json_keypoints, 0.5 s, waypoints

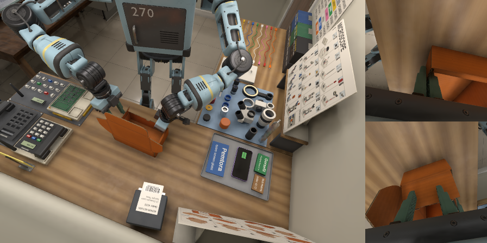R 466 -118 919, 13 26 -96, -90 45 0, 42. L 461 59 838, -9 -27 -96, 94 -34 0, 3. Base. Camera 907 141 1612, -53 2 -85, -7 100 7
{"right": {"points": [450.8, -149.1, 1033.4, 494.0, -131.5, 918.6, 438.9, -104.0, 918.6]}, "left": {"points": [472.4, 91.0, 953.4, 471.9, 54.9, 838.4, 450.6, 62.6, 838.3]}, "base": [0.0, 0.0, 0.000]}

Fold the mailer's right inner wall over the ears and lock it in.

{"right": {"points": [455.4, -86.5, 1005.9, 487.8, -139.0, 895.7, 463.2, -65.3, 881.6]}, "left": {"points": [471.9, 91.8, 950.9, 469.5, 55.7, 836.1, 450.5, 62.6, 836.1]}, "base": [-0.9, 0.2, 0.000]}
